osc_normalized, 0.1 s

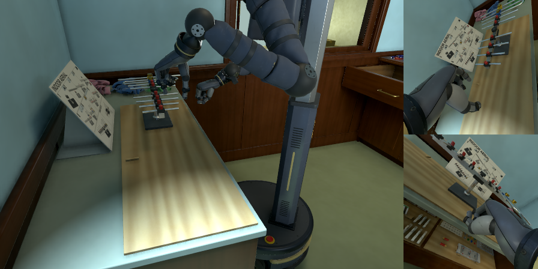R 344 54 833, 26 22 -94, 72 61 34, 0, tips 34 65 102, 20 42 64, 5 40 64, -10 37 58, -22 37 54. L 229 476 1040, 0 0 -100, -99 17 0, 39, tips 15 -9 124, 15 -84 125, 6 -44 74, -10 -40 66, -21 -39 59. Base. Camera -166 1140 1298, 37 -80 -46, -91 -42 -1

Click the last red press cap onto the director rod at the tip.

done
